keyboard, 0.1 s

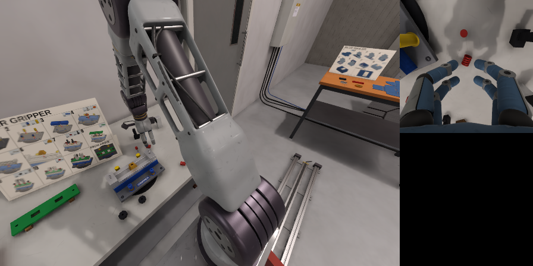R -270 512 519, 0 100 1, -43 -1 90, 29, tips 18 -22 147, 18 23 147, -18 22 146, -18 -22 146. Base. Camera 564, 0 66 75, 100 0 0

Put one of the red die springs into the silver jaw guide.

> d1 f2 s1 e7
